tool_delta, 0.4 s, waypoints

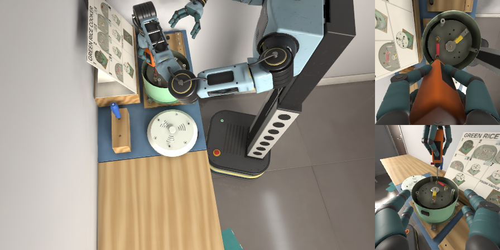R -3 941 931, -51 38 -77, -83 0 55, 100, tips 19 -58 131, 19 58 131, -19 58 131, -19 -58 131. L -128 904 743, 1 100 0, 99 -1 12, 18, tips 19 17 129, 19 -17 130, -19 -16 129, -19 17 130. Base. Camera 1971, 2 90 43, 100 -2 0

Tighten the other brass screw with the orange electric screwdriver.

R500501501500500500500t500501500i500499500m500500500r500501500 L507500489500500501485t499469482i502548452m502548455r502452453 B500500500
